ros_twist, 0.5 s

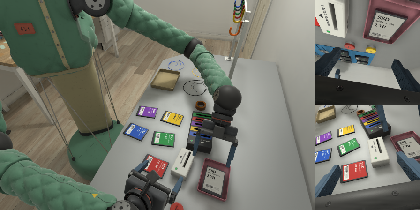R 753 327 133, -61 62 -49, 71 70 1, 110. L 745 505 110, 53 -44 -73, 64 76 1, 101. Camera 997 255 669, -69 19 -70, 30 95 -3

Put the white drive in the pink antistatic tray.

right_twist: {linear: {x: 0.001, y: 0.001, z: -0.001}, angular: {x: 0.00, y: 0.00, z: 0.00}}
right_gripper: {position: 0.110}
left_twist: {linear: {x: -0.021, y: -0.021, z: 0.043}, angular: {x: 0.00, y: 0.00, z: 0.00}}
left_gripper: {position: 0.110}
